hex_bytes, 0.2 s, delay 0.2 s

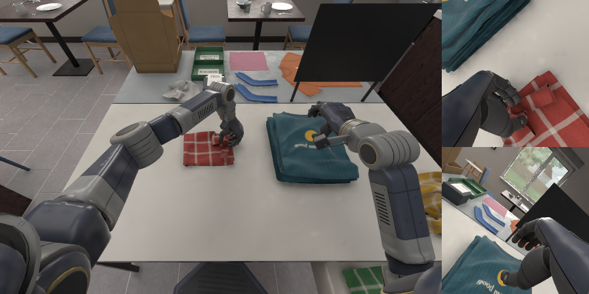R 289 410 407, -2 88 47, -4 -47 88, 52, tips 15 13 125, 21 81 125, 4 80 125, -13 81 122, -28 83 109. L 20 592 483, -41 91 0, -91 -41 0, 24, tips 15 -27 125, 21 -66 125, 4 -66 125, -13 -67 121, -27 -68 109. Base. Head 5 52. Camera 1431, 0 79 61, 100 0 0

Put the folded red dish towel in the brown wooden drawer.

80080080080080080074C8008008008008008008008008008008008008008008007FE7F57EF81B80280199080082A8008007DA8008007D98008007E28008007CB800800800800800800
